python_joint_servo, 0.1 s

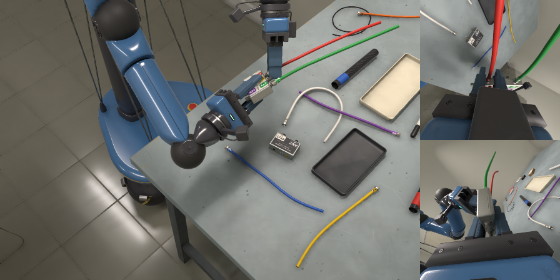R joints 20 29 40 94 -104 119, 571 -160 222, 14 98 15, 66 2 -75, 24. L joints -28 20 93 13 -78 67, 576 -106 222, 40 -45 -80, 47 -64 60, 21. Torso joints 775. Base. Camera 876 -720 932, -35 44 -83, 79 61 -1
right.servo_j([0.340, 0.498, 0.705, 1.640, -1.812, 2.084])
right.gripper.move(0.024)
left.servo_j([-0.496, 0.343, 1.629, 0.219, -1.362, 1.168])
left.gripper.move(0.021)
torso.move(0.775)
base.move(0.000, 0.000, 0.000)

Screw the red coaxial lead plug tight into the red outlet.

right.servo_j([0.340, 0.495, 0.711, 1.643, -1.813, 2.087])
right.gripper.move(0.001)
left.servo_j([-0.536, 0.542, 1.423, 0.100, -1.680, 1.418])
